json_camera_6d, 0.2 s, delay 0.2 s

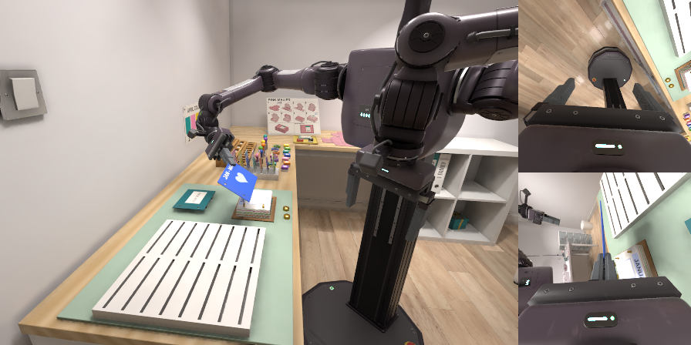R -92 -28 862, 48 72 -51, -54 70 47, 1. L 221 79 484, 3 86 52, -61 -39 69, 110. Base. Camera 465, 3 -93 -36
{"right": {"position": [-0.092, -0.028, 0.862], "rotation": [-0.695, -0.051, -0.717, -0.539, 0.696, 0.473], "gripper": 0.001}, "left": {"position": [0.221, 0.079, 0.484], "rotation": [-0.791, 0.339, -0.510, -0.612, -0.392, 0.688], "gripper": 0.110}, "base": [0.000, 0.000, 0.000]}

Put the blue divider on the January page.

{"right": {"position": [-0.060, -0.022, 0.921], "rotation": [-0.773, 0.163, -0.613, -0.253, 0.807, 0.533], "gripper": 0.000}, "left": {"position": [0.221, 0.079, 0.484], "rotation": [-0.791, 0.338, -0.511, -0.612, -0.393, 0.687], "gripper": 0.110}, "base": [0.000, 0.000, 0.000]}
